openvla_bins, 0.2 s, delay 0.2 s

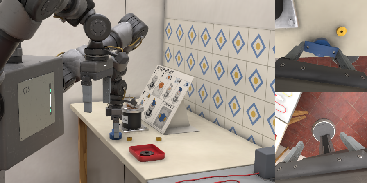R -110 32 1224, -1 98 21, -34 19 -92, 110. L -99 183 1997, -2 98 21, 11 21 -97, 92. Camera 621, 1 -98 -21

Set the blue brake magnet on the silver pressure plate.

128 128 128 128 128 128 255 129 105 125 128 126 128 185
